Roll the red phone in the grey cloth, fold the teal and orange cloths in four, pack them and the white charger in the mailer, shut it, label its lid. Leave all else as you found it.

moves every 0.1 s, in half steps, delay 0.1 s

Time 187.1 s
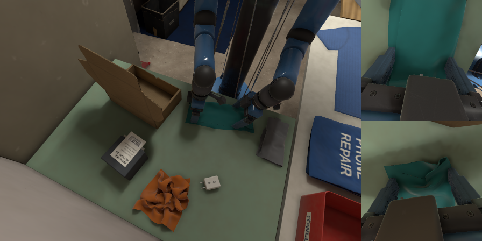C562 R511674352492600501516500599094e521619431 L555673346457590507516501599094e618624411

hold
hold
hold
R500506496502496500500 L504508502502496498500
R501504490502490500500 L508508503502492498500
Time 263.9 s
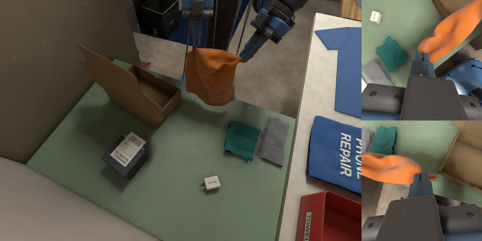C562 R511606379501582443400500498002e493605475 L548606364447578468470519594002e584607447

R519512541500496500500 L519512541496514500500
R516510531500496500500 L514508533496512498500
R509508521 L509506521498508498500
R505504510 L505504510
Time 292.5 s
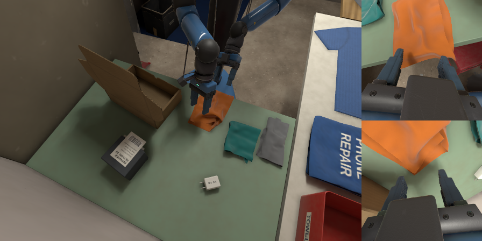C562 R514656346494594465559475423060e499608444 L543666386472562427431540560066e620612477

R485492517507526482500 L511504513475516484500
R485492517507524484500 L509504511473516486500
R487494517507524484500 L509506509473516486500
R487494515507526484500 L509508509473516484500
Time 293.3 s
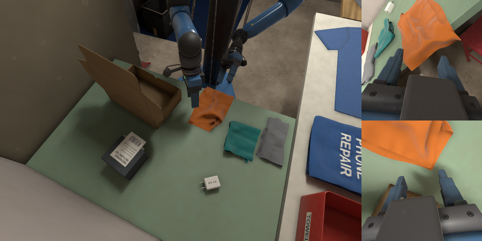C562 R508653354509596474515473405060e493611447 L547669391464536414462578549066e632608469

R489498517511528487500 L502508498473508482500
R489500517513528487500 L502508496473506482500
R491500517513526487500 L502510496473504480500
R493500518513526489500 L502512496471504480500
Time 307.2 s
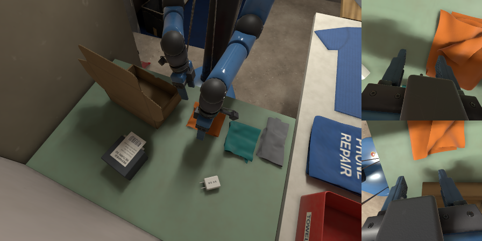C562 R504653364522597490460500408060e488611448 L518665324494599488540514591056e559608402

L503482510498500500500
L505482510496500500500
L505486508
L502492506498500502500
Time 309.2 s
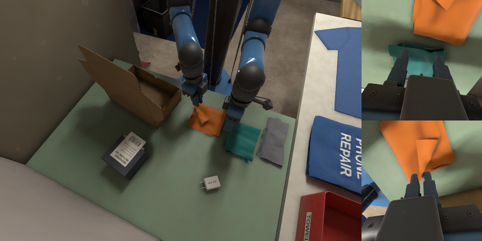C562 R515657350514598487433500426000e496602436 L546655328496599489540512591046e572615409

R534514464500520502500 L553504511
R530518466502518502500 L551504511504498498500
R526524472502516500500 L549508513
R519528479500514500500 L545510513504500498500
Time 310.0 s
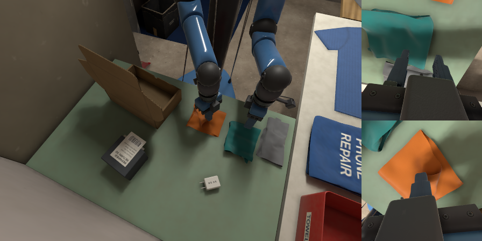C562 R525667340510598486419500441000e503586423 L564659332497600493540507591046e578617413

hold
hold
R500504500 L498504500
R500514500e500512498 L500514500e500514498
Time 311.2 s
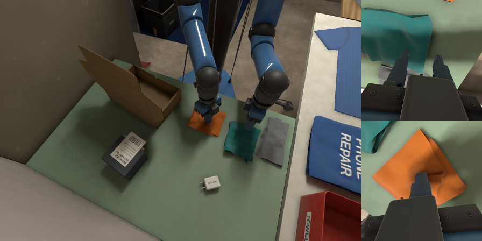C562 R525671340510598486419500441000e503590423 L564663332498600494540506591046e578621413

R492502497498506498500
R484500495498508498500
R478500497498508498500
R474500494498506498500
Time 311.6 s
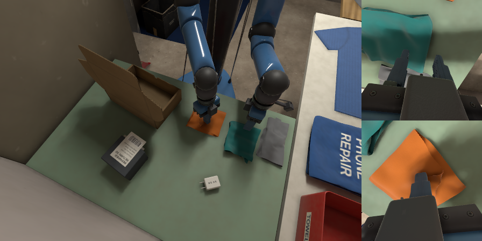C562 R523672339510598485417500444000e502591423 L564663332497600494540506591046e578621413

R470502494498506498500
R468500494498506498500
R468500494498506498500
R467500492498506500500
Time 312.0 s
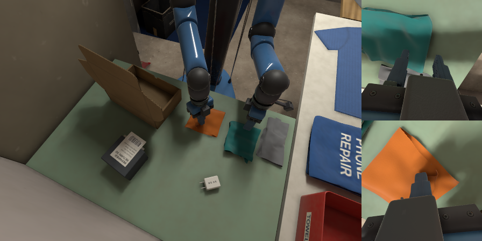C562 R517672338511598482414500448000e498593424 L564663332497600494540506591046e578621413

R467500492498506500500
R467500492498506500500
R465502492498506500500
R469500492498506498500
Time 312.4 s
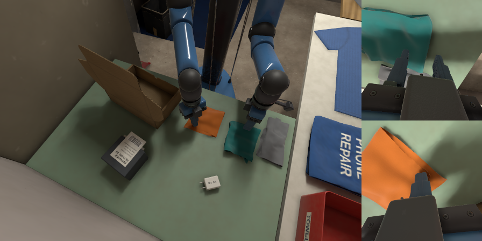C562 R508672336510597480412500453000e494593424 L564663332497600494540506591046e578621413

R476498494500506498500
R482494495500504500500
R488488497
R494482498502498502500
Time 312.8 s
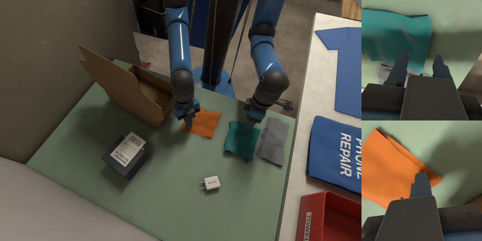C562 R503671334510597479410500456000e492593423 L564663332498600494540506591046e578621413

R498476500502492502500
R508474505502482502500
R517474513502474502500
R527470516502470502500
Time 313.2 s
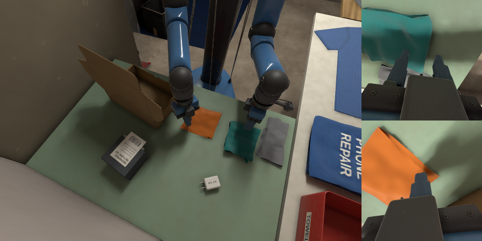C562 R504666335511598482415500447000e492594424 L564663332498600494540506591046e578621413

R533470520502470502500
R531476518502476502500
R523484515502486500500
R512490507502492500500
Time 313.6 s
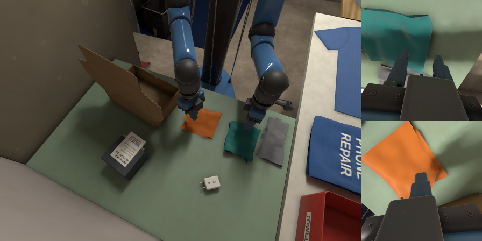C562 R510660339513598485427499432000e494596427 L564663332497600494540506591046e578621413

hold
hold
hold
R507500510498496502540 L500502500498500500494
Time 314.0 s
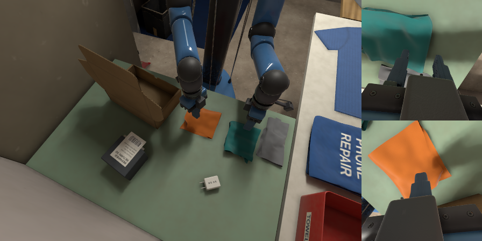C562 R511660339513598487428500430000e495596426 L564663332498600494540506591046e578621413

R513500519496490506500 L500504500496500502500
R518500527495482510500 L498506500496500502500
R522500529493478512500 L498508500494500502500
R524504529493478514500 L498510500494500502500
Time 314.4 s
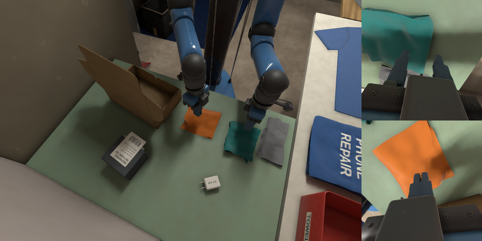C562 R514660343509598484436494423016e497602433 L564664332496600492540509591040e578622415

R524504525493478512500 L500512500494500502500
R525512522497480508500 L498512498
R525520520500482504500 L498514498496500502500
R525526516502484504500 L498514500496500502500
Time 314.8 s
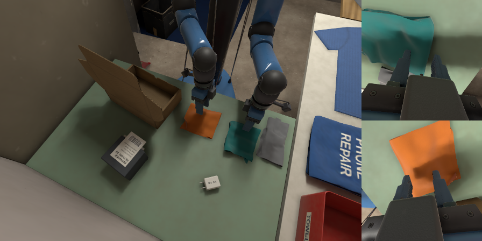C562 R520662349504598482450486415040e500607438 L563667332495599488540513591040e579622417

R521528513502486504500 L498514500496500502500
R513526509500490502500 L500514500
R504522504500494500500 L500512500
R500520502 L500510500
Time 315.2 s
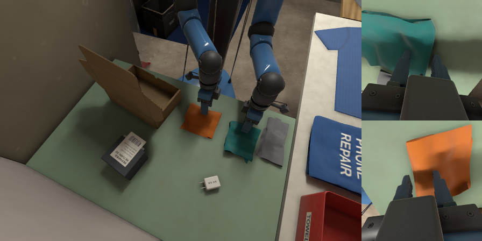C562 R524668351504598483458486410040e501607439 L563671332494599486540515591040e579623418

R500518500 L500510500
R500518500 L500510500
R500516500 L500508500
R500512500 L500506500
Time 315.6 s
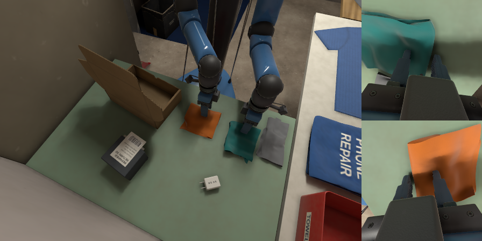C562 R524672351504598483459486410040e501607438 L563673332494599486540515591040e579623419

R500508500 L500504500
hold
hold
hold
L500500500
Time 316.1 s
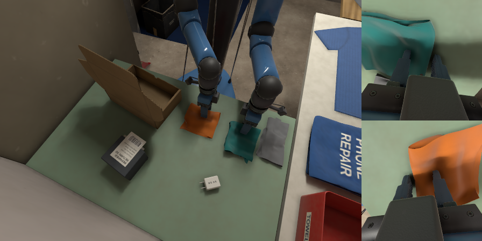C562 R524673351504598483459486410040e501606438 L563674332494599486540516590040e579623419

R500502500 L500502500
L500504500
L500506500
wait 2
R498502496502500500460 L498506496500500500460
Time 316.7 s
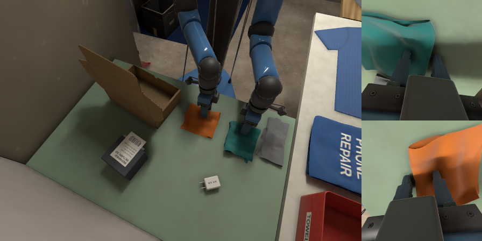C562 R524673351504598483458486410040e501606438 L563674332494599486540515591040e579623418

R495502492504500500500 L495506490502500500500
R493500488504500500500 L493506486502500500500
R495500484504498498500 L493504482502500498500
R495500486504498498500 L493502484504502498500
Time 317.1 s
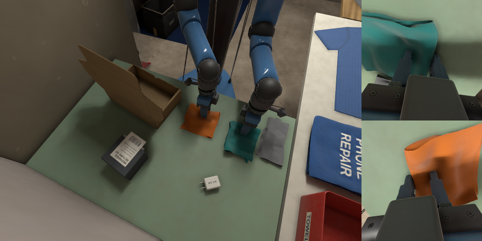C562 R523674349505599486459489410018e501603434 L563674330495599489540512591022e578622415

R495498488504500498500 L493500486
R498500496504500500500 L498500494502500500500
R500502500502500500500
R500502500
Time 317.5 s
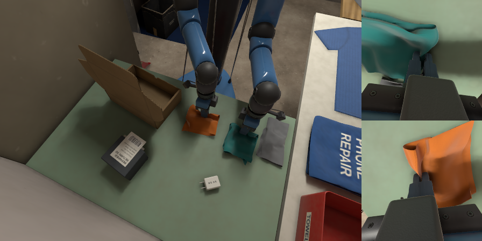C562 R522673348506599488459491409003e501601432 L562674328496599490540511591009e578621412

hold
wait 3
R500496500
R500492498
R500486498498500500500
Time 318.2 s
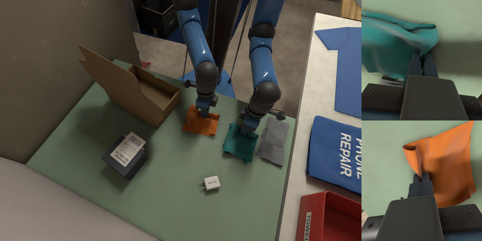C562 R522672348506599488459491409003e501601432 L562674328495599490540511591009e578621412

R500480496
R498478496498500502500
R498476494
R498478496498500502500
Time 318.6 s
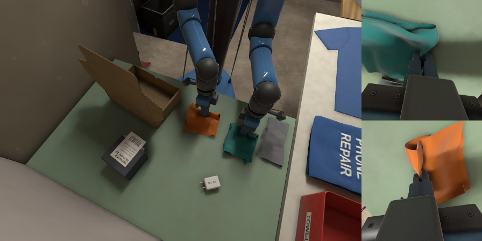C562 R522668347505599486459490409003e501601432 L562674328495599490540511591009e578621412

R496478494496500502500
R496478494
R496480494498500500500
R496484494498500500500
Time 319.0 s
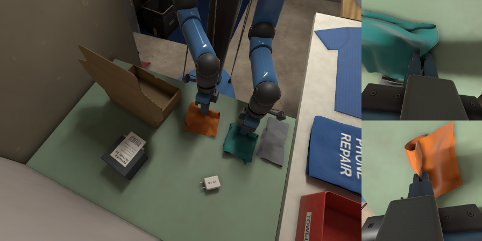C562 R521663346504599484459487410003e501602433 L562674328495599490540511591009e578621412

R496488496
hold
hold
hold
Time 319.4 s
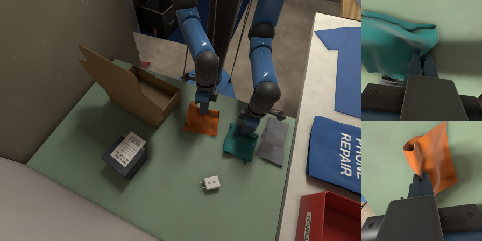C562 R520661345504599484459487410003e501602433 L562674328495599490540511591009e578621412

R500492498
R500484496
R498478494498500500500
R497474492
R497470492
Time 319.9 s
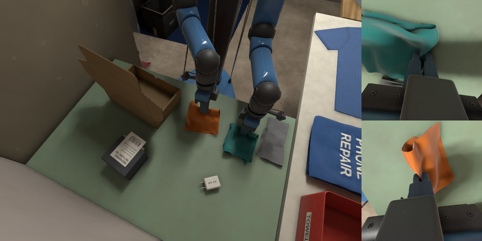C562 R520658344504598483459486410003e500601432 L562674328495599490540511591009e578621412

R497470492
R498472494
R498472494
R498476494500500502500
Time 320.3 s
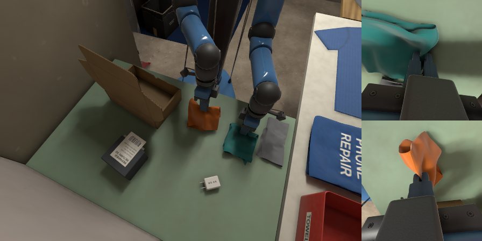C562 R519651343504598483459486410003e500600431 L562674328495599490540511591009e578621412

R498484494
R500492498
R500498500
hold
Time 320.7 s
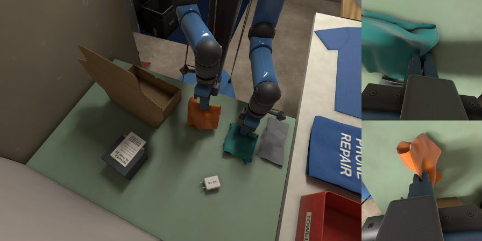C562 R519648342503598483459486410003e501599430 L562674328495599490540511591009e578621412

hold
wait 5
R500498500
R500490500498500500500
R500478500
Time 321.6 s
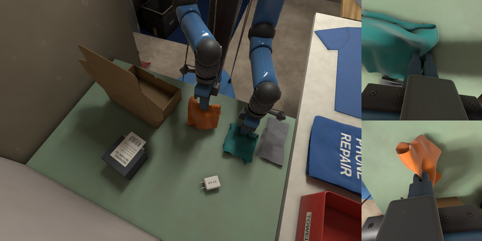C562 R519648342503598483459486410003e501599430 L562674328495599490540511591009e578621412

R500468500496500500500
R498460498494502502500
R496458498496502502500
R496456498496500502500
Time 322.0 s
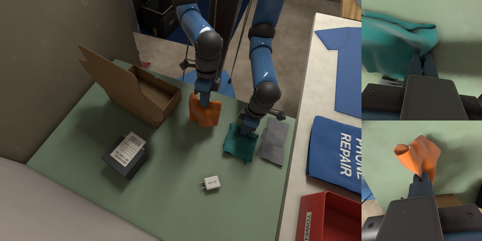C562 R518641342502598480458482411003e501599430 L562674328495599490540511591009e578621412

R496458498494500502500
R494460498492502503500
R490462499490504505500
R484462499488506507500
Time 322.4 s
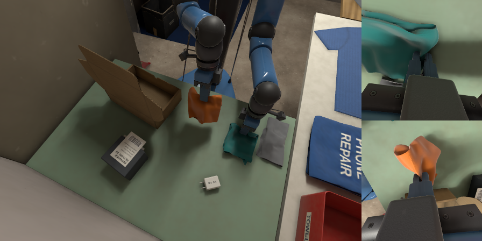C562 R517631342500597475458477412003e501600431 L562674328495599490540511591009e578621412

R480462499488506507500
R478464499490506505500
R480472499492506505500
R484480499494504504500
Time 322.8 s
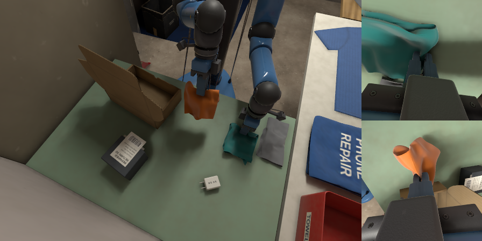C562 R513623342495594467455469416003e500601432 L562674328495599490540511591009e578621412

R492490501496502502500
hold
hold
hold
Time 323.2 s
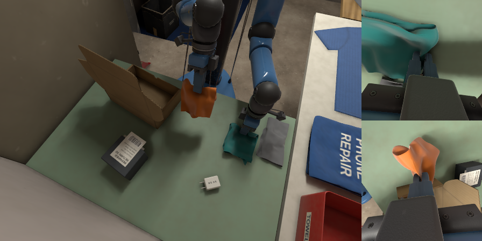C562 R511622342493593465454466418003e500602433 L562674328495599490540511591009e578621412

hold
hold
hold
hold
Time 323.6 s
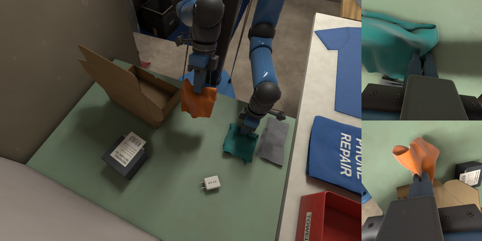C562 R511622342493593465454466418003e500602433 L562674328495599490540511591009e578621412

hold
hold
R488496507498504500500
R473494516496510502500
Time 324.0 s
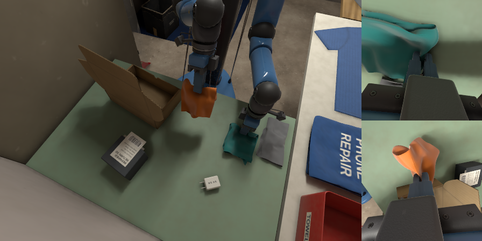C562 R510621342493593465454466418003e500602433 L562674328495599490540511591009e578621412

R459492523496516504500
R452490529494520506500
R448490529494522506500
R448492527494522506500
